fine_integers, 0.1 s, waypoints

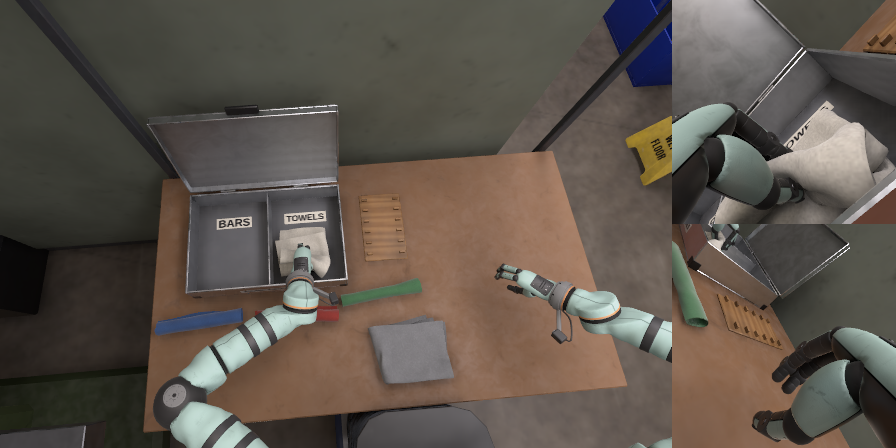R 456 -240 962, 24 24 -94, 67 66 34, 28, tips 13 19 104, 18 60 105, 3 59 105. L 573 245 904, 33 1 -94, -94 -1 -33, 4, tips 6 -27 105, 18 -41 105, 3 -45 106. Base. Camera 296 191 1891, 34 -3 -94, -8 -100 0
45552,-24001,96206,11471,27384,4811,2843,1263,1868,10443,1781,6017,10490,329,5926,10525,57260,24549,90431,-20491,20251,-3416,365,606,-2683,10498,1785,-4067,10501,324,-4550,10646,0,0,0

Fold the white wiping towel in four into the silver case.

45574,-24007,96192,11537,27316,4855,2825,1284,1841,10437,1788,6091,10480,327,5920,10528,58472,24657,89431,-20484,20254,-3409,0,1793,-6486,8594,1492,-1846,9188,387,-3156,9873,21,95,0
